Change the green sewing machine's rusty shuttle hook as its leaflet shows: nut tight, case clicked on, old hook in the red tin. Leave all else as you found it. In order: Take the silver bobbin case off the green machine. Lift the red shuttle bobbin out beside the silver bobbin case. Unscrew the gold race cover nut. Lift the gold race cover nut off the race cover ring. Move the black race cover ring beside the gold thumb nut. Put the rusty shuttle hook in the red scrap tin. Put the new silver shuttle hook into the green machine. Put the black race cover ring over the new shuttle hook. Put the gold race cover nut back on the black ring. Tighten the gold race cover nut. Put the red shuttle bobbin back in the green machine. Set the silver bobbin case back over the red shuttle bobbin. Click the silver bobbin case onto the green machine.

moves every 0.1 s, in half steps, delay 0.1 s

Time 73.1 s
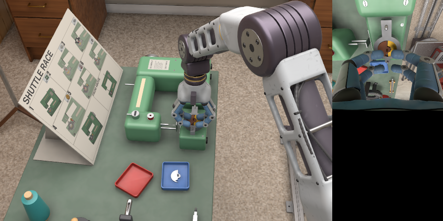C548 R510729443497598478599500489014t519485631i518515630m482515631r482485630e542608390

hold
hold
Rt500504500i500497500m500496500r500503500
Rt500505500i500495500m500495500r500505500
Rt500505500m500495500
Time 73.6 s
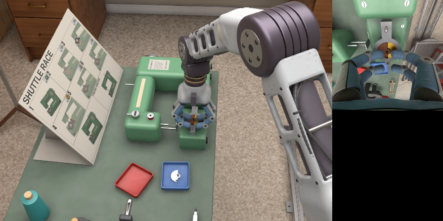C548 R510730443497598478599500489011t519487631i518514630m482513631r482486630e542608390

Rt500504500i500495500m500495500r500505500
Rt500503500i500495500m500495500r500505500
Rt500501500i500495500m500495500r500505500
Rt500498500i500501500m500496500r500505500
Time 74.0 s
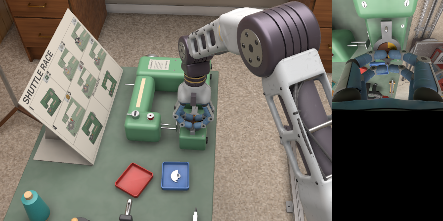C548 R510730443497598478599500489002t519491631i518509631m482507631r482492631e542608390

Rt500502498i500496497m500497497r500503498
Rt500505496i500493495m500493494r500506495
Rt500507496i500490494m500491493r500508493
hold
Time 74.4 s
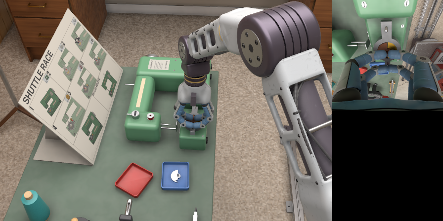C548 R510730443497598478599500489000t519492630i518508630m482506630r482494630e542608390

Rt500506497m500491495r500508495
hold
Ri500490495
hold
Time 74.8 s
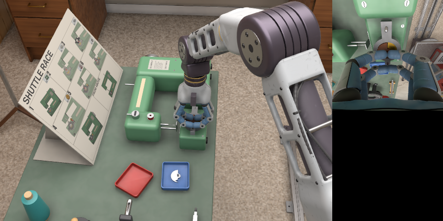C548 R510730443497598478599500489000t519492630i518508630m482506629r482494629e542608390

R500496500
R500488498
R498474498
R495462497
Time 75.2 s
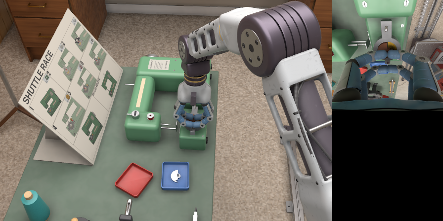C548 R510728443498598478599500489000t519492630i518507630m482506629r482494629e542607389

R484462484
R464476465
R441488444500498500500
R422496427500496500500
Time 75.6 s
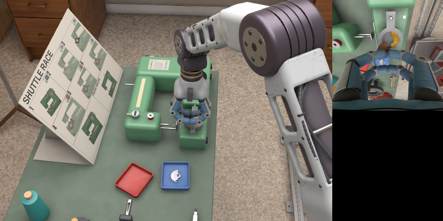C548 R504722438497598478599500489000t519492630i518507630m482506629r482494629e540603383

R413498416
R410500414498498500500
R408500415498498500500
R408502413500496500500
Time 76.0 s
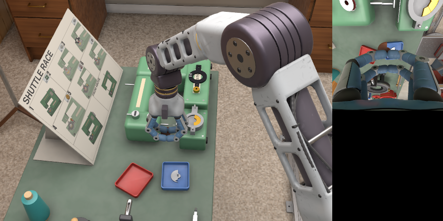C548 R486722421498598478600500491000t519492630i518507630m482506629r482494629e530600374

R417510419
R429530434500498502500
R451554453
R472572474
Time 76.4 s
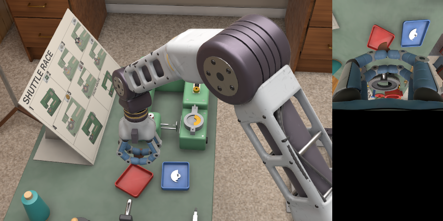C548 R470726406499598479600500493000t519492630i518507630m482506629r482494629e521603369

R488570490
R496552499
R500528500
hold
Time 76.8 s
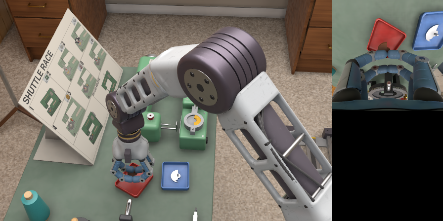C548 R467738403499598478600500493000t519492630i518507630m482506629r482494629e516609372

hold
hold
R500500500
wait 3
R500516498
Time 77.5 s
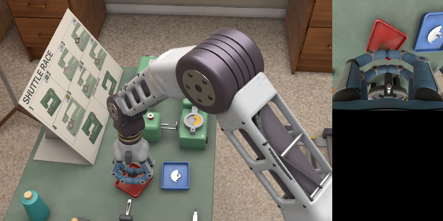C548 R467739403498598479600500493000t519492630i518507630m482506629r482494629e516609372

R502532498
R502538498
R502530500
R500524500
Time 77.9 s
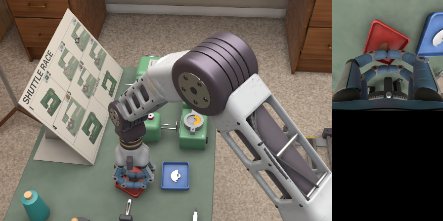C548 R468746403499598478600500493000t519492630i518507630m482506629r482494629e514612374

R500516500
R498508500
hold
hold
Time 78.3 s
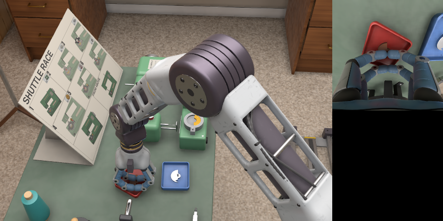C548 R468748403498598479600500493000t519492630i518507630m482506629r482494629e513613375

hold
Rt500503499i500495497m500495498r500504498
R500500500t500501500i500499500m500499500r500501500
Rt500499500i500501500m500501500r500499500
hold
Rt500499499i500501499m500501499r500499499
Rt500498500i500501500m500501500r500499500
R502498500t500494500i500505500m500505500r500495500
R502482500t500494500i500506500m500507500r500494500
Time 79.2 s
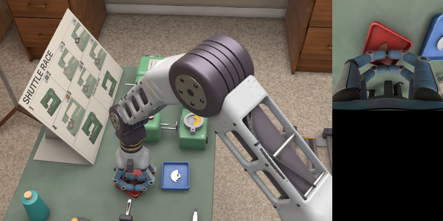C548 R468748403498598479600500493006t519488630i518510630m482508630r482491630e513613375

R504466499t500496500i500505500m500506500r500494500
R518462501500498500500t500499500m500504501r500496501
R541468504
R574482509500496500500
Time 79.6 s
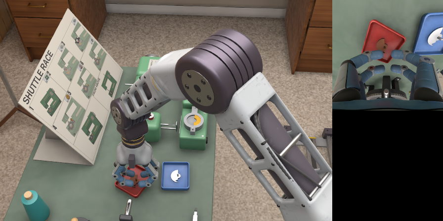C548 R472741403498598479600500494015t519484630i518515630m482514630r482485630e518608373

R597496512500496500500
R603502513498496498500
R593502511500494498500
R568502508
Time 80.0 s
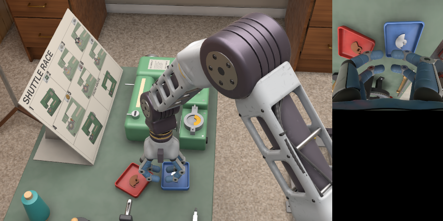C548 R494740406499598478600500498015t519485630i518515630m482514631r482485630e528602375

R541500504
R518500501
hold
hold
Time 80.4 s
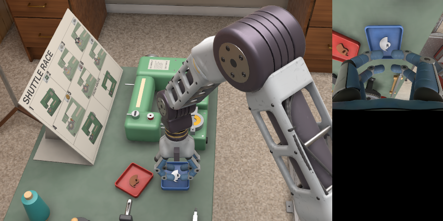C548 R498740406500598478600500498015t519485630i518515630m482514631r482485630e531601376

hold
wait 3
R500514500
R500526498
R500530498
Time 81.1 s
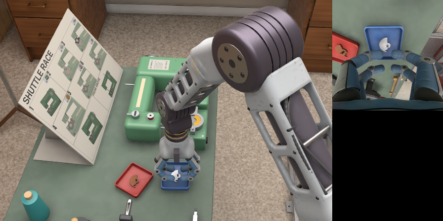C548 R498743406500598478600500498015t519485630i518515630m482514631r482485630e530603377

R500524500
R500520500
R500516500
hold
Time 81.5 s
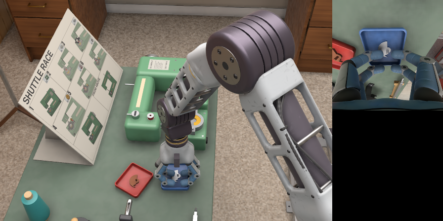C548 R498747406500598478600500498015t519485630i518515630m482514631r482485630e528605379

hold
Ri500500501
R500502500t500504500i500497500m500496500r500503500
Rt500505500i500496500m500495500r500505500
Ri500496500m500495500
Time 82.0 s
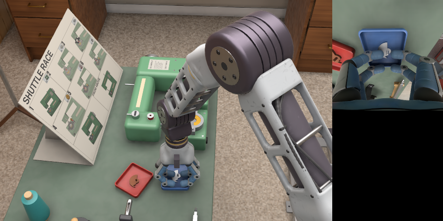C548 R498748406500598478600500498009t519488630i518513630m482512631r482487630e528606379

Rt500504501i500496501m500495500r500505500
Ri500496501m500495500r500505500
Rt500503500i500495500m500495500r500505500
Rt500504500i500495500r500505500
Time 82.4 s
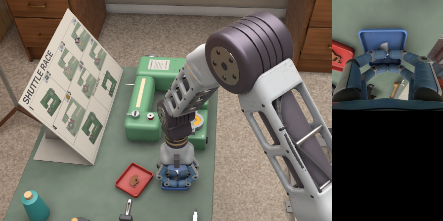C548 R498748406500598479600499498003t519491631i518510631m482507631r482493631e528606379

Rt500501498i500497498m500498498r500502498
Rt500503497i500494496m500494496r500505496
Rt500505495i500490493m500490493r500508493
Ri500490494r500509494
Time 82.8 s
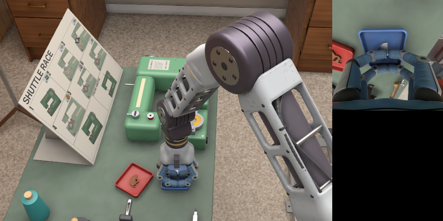C548 R498748406500598479600499498001t519492630i518509630m482505630r482494630e528606379

Rt500506497i500490495m500490494r500509495
hold
hold
R500486500
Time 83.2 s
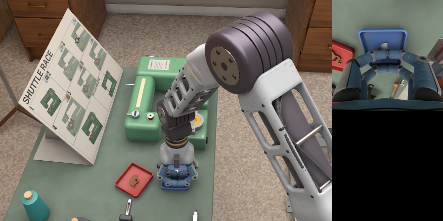C548 R498748406500598479600499498000t519493630i518509630m482505630r482494629e528606379

R500468498
R500444500t500504497i500492495m500492495r500508496
R500428500t500502498i500495497m500495497r500505498
R503412506498502500500t500502499i500496498m500496498r500504499
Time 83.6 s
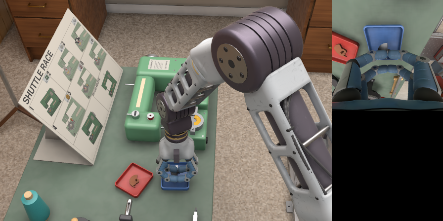C548 R498735406500598479600500498000t519492630i518508630m482505630r482494629e532599374

R506410515
R514428540500502500500r500504498
R520456568500504500500t500504498i500494497m500494497r500506497
R530480593500506500500t500503498i500495497m500495497r500505497
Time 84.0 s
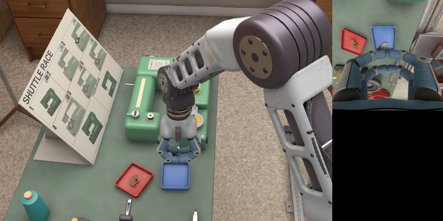C548 R500722414499598478600500496001t519492630i518508630m482505630r482494630e538594371

R534494608500506500500i500496498m500496498r500504498
R535500610500506500500
R533502602500506500500
R526508579
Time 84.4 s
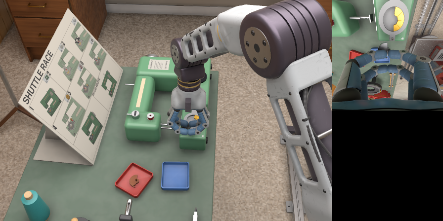C548 R507721436498597478600500491001t519492630i518509630m482506630r482494630e542601383

R518518554
R508524529502502500500m500495497
R504526512m500496498
R500516502
